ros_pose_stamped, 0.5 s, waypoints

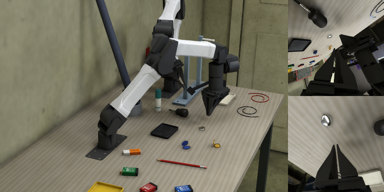R 330 36 897, 5 0 -100, -94 35 -5, 6. L 212 69 978, 66 -25 -71, 72 49 50, 6. Camera 832 -1630 1686, -39 84 -39, 90 43 0
right_pose: {position: {x: 0.3303, y: 0.0362, z: 0.8972}, orientation: {x: -0.571, y: 0.821, z: -0.015, w: 0.022}}
right_gripper: {position: 0.0055}
left_pose: {position: {x: 0.2121, y: 0.0686, z: 0.9784}, orientation: {x: 0.498, y: 0.779, z: 0.080, w: 0.372}}
left_gripper: {position: 0.0058}

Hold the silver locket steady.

right_pose: {position: {x: 0.3316, y: 0.0366, z: 0.8914}, orientation: {x: -0.574, y: 0.818, z: -0.014, w: 0.028}}
right_gripper: {position: 0.0056}
left_pose: {position: {x: 0.2132, y: 0.0678, z: 0.9794}, orientation: {x: 0.498, y: 0.777, z: 0.081, w: 0.376}}
left_gripper: {position: 0.0062}
